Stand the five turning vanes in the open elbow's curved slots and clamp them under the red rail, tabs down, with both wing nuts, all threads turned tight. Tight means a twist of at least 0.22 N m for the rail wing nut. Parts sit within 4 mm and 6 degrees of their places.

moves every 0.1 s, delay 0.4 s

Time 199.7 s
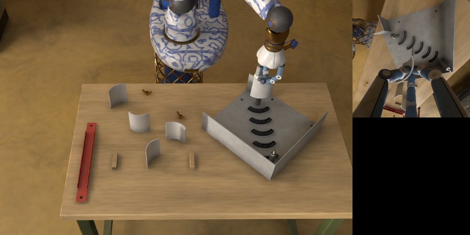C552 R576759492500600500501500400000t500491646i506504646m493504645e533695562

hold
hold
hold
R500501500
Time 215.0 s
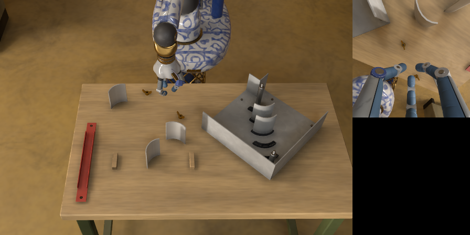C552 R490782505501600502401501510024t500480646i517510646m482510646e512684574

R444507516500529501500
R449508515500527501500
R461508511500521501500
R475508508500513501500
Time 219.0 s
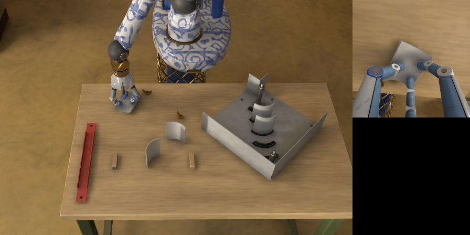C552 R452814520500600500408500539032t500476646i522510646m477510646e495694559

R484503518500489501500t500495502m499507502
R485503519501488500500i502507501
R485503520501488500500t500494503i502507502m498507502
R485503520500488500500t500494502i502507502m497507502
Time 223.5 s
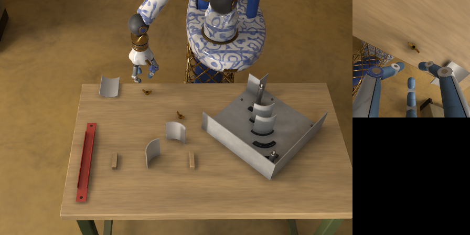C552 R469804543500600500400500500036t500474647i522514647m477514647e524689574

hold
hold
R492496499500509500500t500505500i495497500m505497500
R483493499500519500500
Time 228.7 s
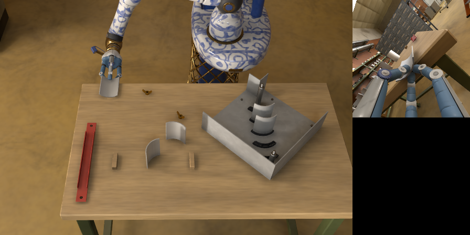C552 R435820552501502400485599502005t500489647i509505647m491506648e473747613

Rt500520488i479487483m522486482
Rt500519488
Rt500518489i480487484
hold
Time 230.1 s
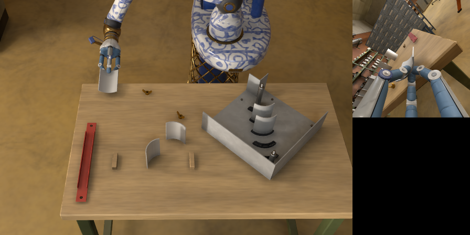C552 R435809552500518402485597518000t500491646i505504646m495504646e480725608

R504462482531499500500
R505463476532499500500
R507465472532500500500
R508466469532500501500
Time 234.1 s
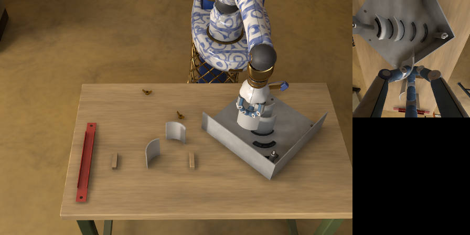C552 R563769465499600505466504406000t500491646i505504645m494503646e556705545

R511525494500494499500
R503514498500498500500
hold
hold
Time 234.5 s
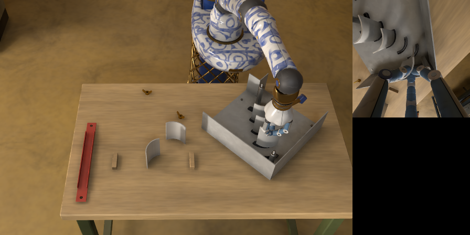C552 R581783455499600505503505400000t500491646i505504645m494503646e565722533

hold
hold
hold
R499499501
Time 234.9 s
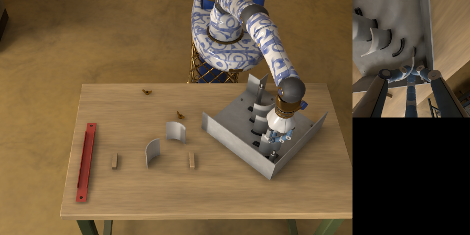C552 R583788454499600505507505400000t500491646i505503645m494503646e567726531

hold
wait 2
R498501495499499501500
R497503491499499503500i479484481m516485487
R499504493
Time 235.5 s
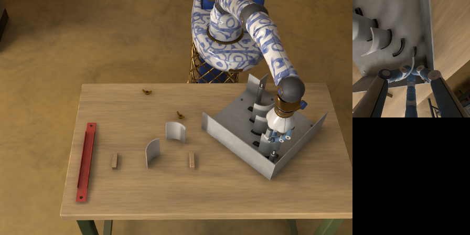C552 R583788455499600504506504400000t500491646i505503645m494503646e566725532

R500504497
R499505500
R499509500
R500511500
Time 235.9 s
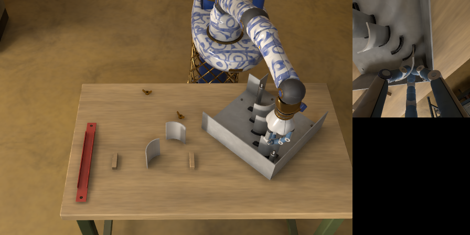C552 R582789453498600504507504400000t500491646i505503645m494503646e567729530

R500510500
R500506501
hold
Rm515486488
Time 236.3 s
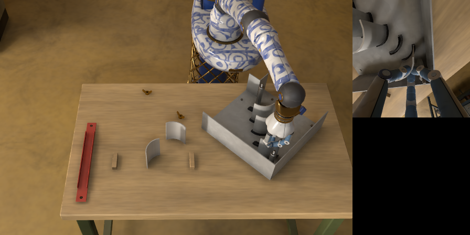C552 R582792452497600504507504400000t500490646i505503645m494503646e568730529

hold
Rt500515491i484487486m512490491
R500500500t500505497i494495496m504496497
Rt500499500i501500500m499500500
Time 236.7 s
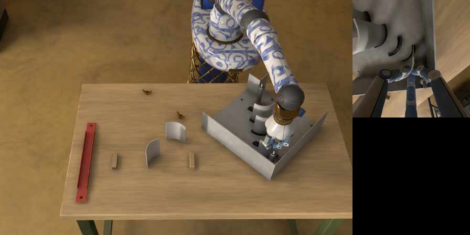C552 R582794452497600504507504400000t500490646i505503645m494503646e567730530

Rt500499500i501501500m499501500
Rt500499500i501501500m498501500
Rt500498500i502501500
Rt500495500i506503500m494503500
Rt500493499i509505500m493504500
Rt500496500i507504501
hold
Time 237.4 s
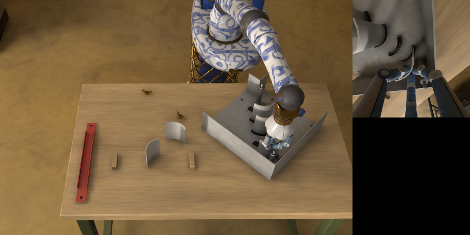C552 R582794452497600504507504400003t500488647i507505646m492504647e567730530

hold
hold
R500492499t500498500i503501500m498502500
R499484498
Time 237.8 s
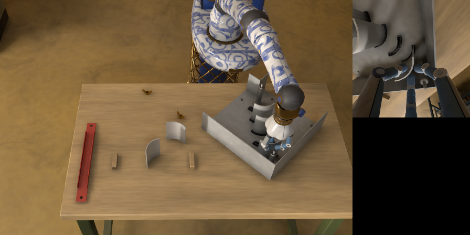C552 R582795452497600504507504400018t500482646i514509646m485508646e567730530

R492479501500501500500
R482477504500502500500
R467479509499504500500
R453485513499506500500
R444490515499507499500
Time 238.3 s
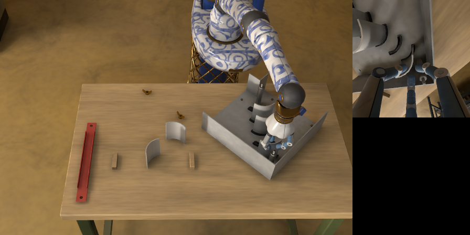C552 R582791451497600503507504400022t500480647i516510646m483510647e568731529

R442494515500507499500
R442498515500507500500
R441500515499507500500
R441501515499507500500
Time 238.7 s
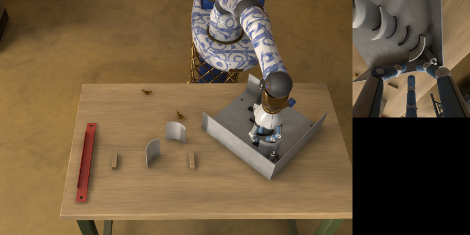C552 R572784454497600503503503400024t500480647i518510646m483510647e560719534

R441503515500507500500
R441505515500508500500
R442506515499508500500
R446507514499507499500
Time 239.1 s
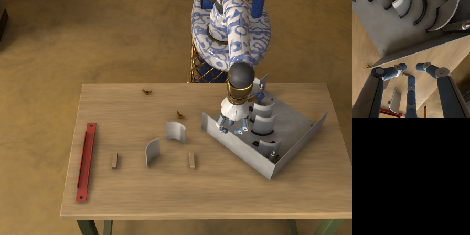C552 R546782461498600502492502400024t500480647i518510646m483510647e548709542

R452509513500506499500
R464510509500504500500
R477509506500503501500
R489505503
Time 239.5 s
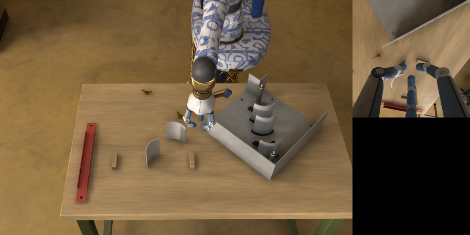C552 R518784468499600501480501402024t500480647i518510646m483510647e537707546

R496502501
hold
hold
R501507503499501500500
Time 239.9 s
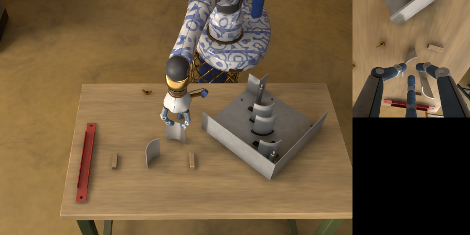C552 R502788473500600500473501404024t500480647i518510646m483510647e530708547

R502515506t500503500i498499500m502498500
R502517505500501500500t500505500i496498500m504497500
R501516502t500505500
R500510502t500505500i496498500m505498500
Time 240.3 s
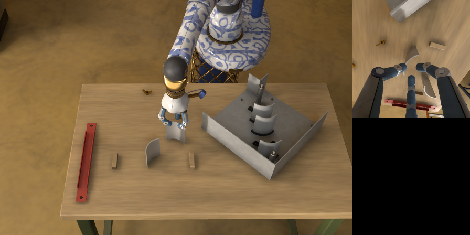C552 R501788473500600501472501404024t500480647i518510646m483510647e530709547

R500503503t500505500i496497500m505498500
Rt500505500i496497500m505497500
Rt500506500i496497500m505497500
Rt500500499i495497500m505497500
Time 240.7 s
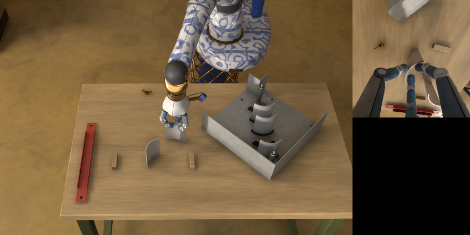C552 R501795475500600500471500404017t500484647i515509647m486508647e530708547

Rm505496499
Ri495496499m505496499
Rt500503499i498498499m502498499
Rt500508497i493496495m507496495
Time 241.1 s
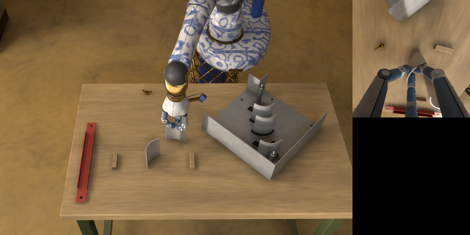C552 R501796475500600500471500404007t500489648i511507647m490506647e530708548

Rt500512494i488493491m512493491
R500498500t500514493i485491489m515491489
R500488500i486491491
R500476500
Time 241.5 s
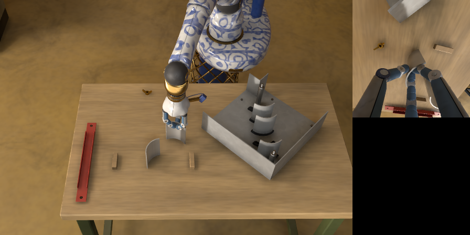C552 R501796475500600500471500404004t500486647i508504647m494504647e530708548

R500463501
R500454501
R500451500
R500454500
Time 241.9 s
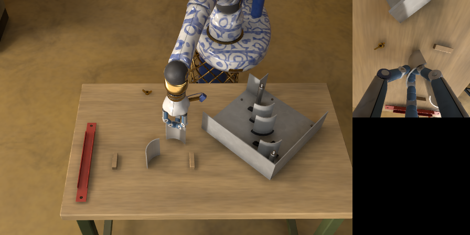C552 R501794475500600500471500404000t500489646i506504646m495504646e530707548

R500465500
R500476500
R500488500
hold
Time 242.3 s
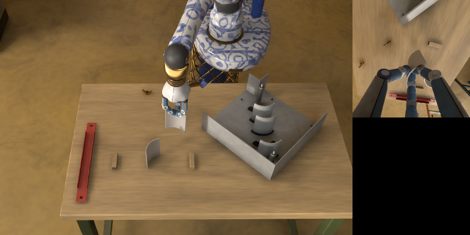C552 R501776475500600500471500404000t500489646i506504646m495504646e531704551

hold
hold
B500499500
B501494500
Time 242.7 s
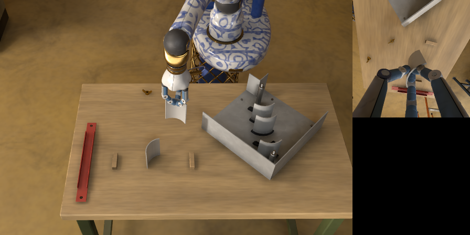C552 R501765475500600500471500404000t500489646i506504646m495504646e532703551

B504483500
B507471501
B510460501
B511452501
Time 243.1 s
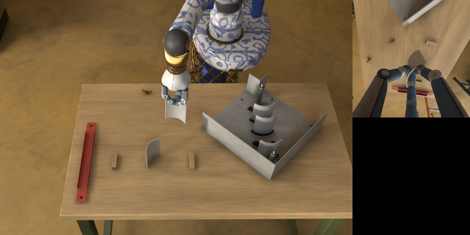C552 R501765475500600500471500404000t500489646i506504646m495504646e531704551

B513445501
B514440501
B515438501
B514439501
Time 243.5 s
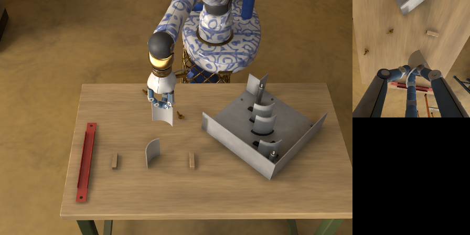C552 R488765472500600500471500404000t500489646i506504646m495504646e520704548

B513443501
B512448501
B511456501
B508465501
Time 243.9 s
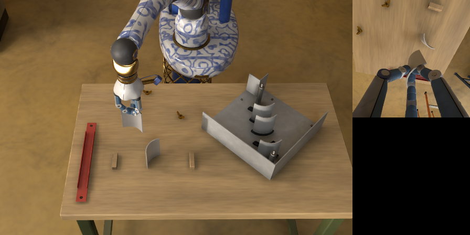C552 R462765465500600500471500404000t500489646i506504646m495504646e495704542

B505476501
B503488500
hold
hold
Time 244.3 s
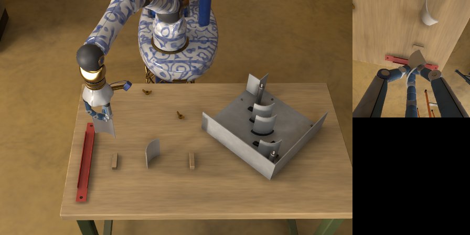C552 R441765460500600500472500404000t500489646i506504646m495504646e473704536

hold
hold
hold
hold
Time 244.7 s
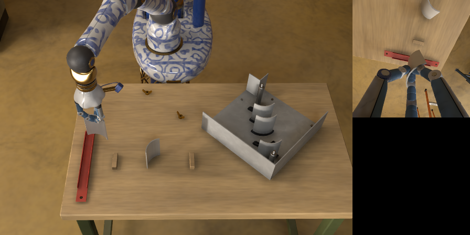C552 R437765459500600500472500404000t500489646i506504646m495504646e466704535

R504492502500497500500
R511485505500492500500
R526482510500482500500
R541484515500473500500
R552486519500465500500
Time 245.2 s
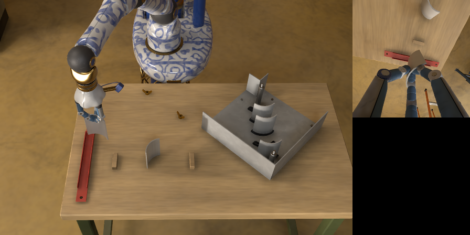C552 R437765459500600500472500404000t500489646i506504646m495504646e467704535

R557488522500460500500
R560490523500459500500
R561491524500458500500
R561493523500458500500
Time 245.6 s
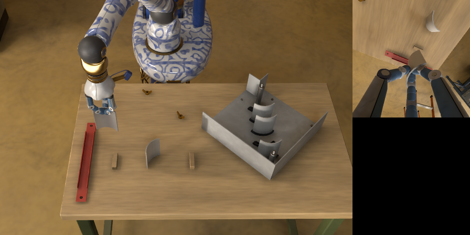C552 R447758462500600500496500400000t500489646i506504646m495504646e471697541

R560495523500458500500
R560497523500458500500
R560497523500458500500
R561499523500459500500
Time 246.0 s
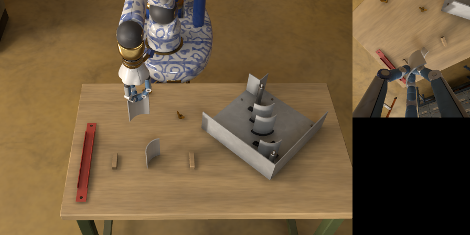C552 R473754472500600499554499416000t500489646i506504646m495504646e480687554

R560501523500459500500
R560502523500458500500
R560504523500458501500
R560506523500459501500
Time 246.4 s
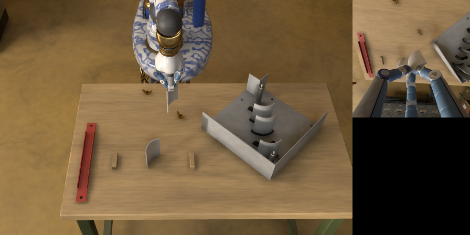C552 R496752481500600498591500458000t500489646i506504646m495504646e487682563

R559508522500459500500
R558511522500459500500
R558514522500460500500
R557518522500461500500
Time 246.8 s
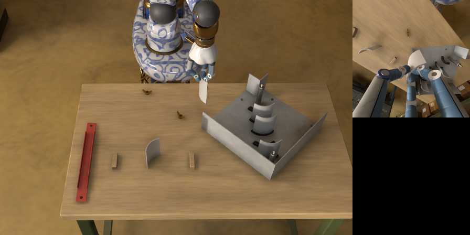C552 R525753492499600498596501527000t500489646i506504646m495504646e492681567

R556523521500461500500
R552530519500464500500
R546537517499468500500
R535544513499476500500
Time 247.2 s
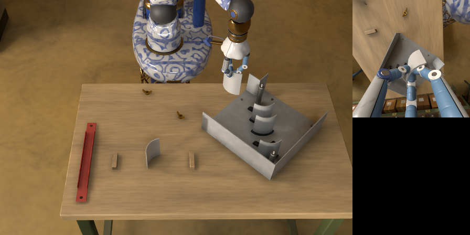C552 R551758501499600498563502578000t500489646i506504646m495504646e497683562

R523547509500484499500
R511540504500492499500
R502529500
R499515499
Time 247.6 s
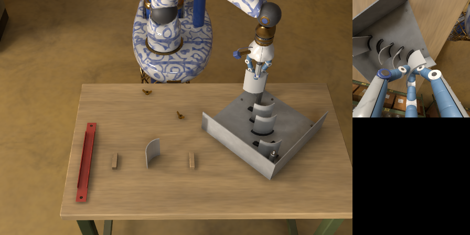C552 R574771509499600497513503599000t500489646i506504646m495504646e506689551

hold
R499500500
hold
R500499498
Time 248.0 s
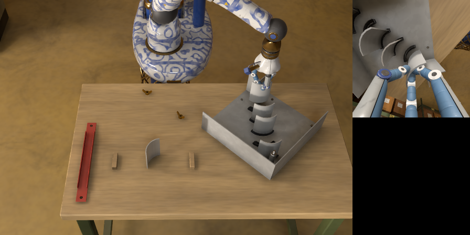C552 R580787512499600497497503600000t500489646i506504646m495504646e511695544

R503499491501499501500
R505500485502498502500
R503501488
hold
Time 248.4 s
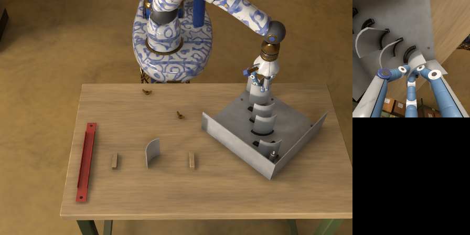C552 R580789512500600497498503600000t500489646i506504646m495504646e511695544

hold
R500499500
R500500499
R500503500
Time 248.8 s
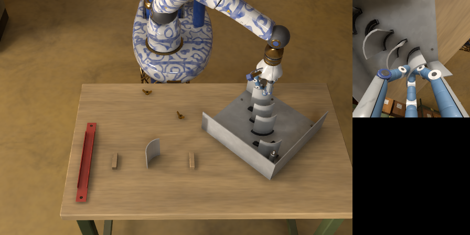C552 R582789507498600499496501600000t500489646i506504646m495504646e513698540

R501506500501500501500
R501509500
R500511500
R500511500
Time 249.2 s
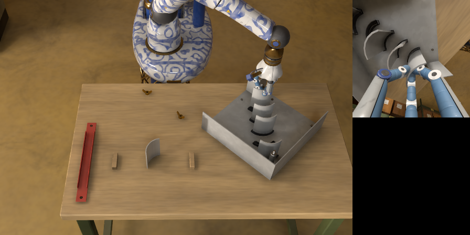C552 R581789507498600499496501600000t500489646i506504646m495504646e513698540

R500510500
R500506500
hold
hold
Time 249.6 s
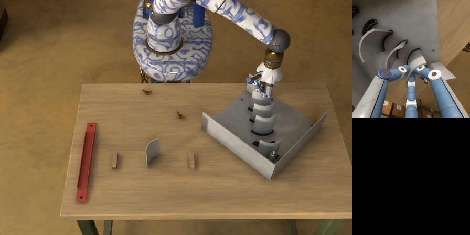C552 R582792507497600500496500600000t500489646i506504646m495504646e514700539

hold
hold
Rt500512494i487492491
Rt500507496i492495494m508494494
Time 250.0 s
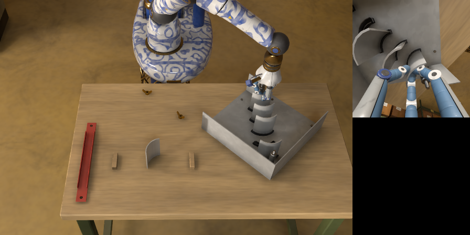C552 R582796507497600500496500600000t500489646i506504646m495504646e515701538

Rt500499498i502501498m498501498
Rt500494500i508504500m490505500
Rt500493500i509505501m490505501
Rt500494501m491504502
Rt500498501m496502501
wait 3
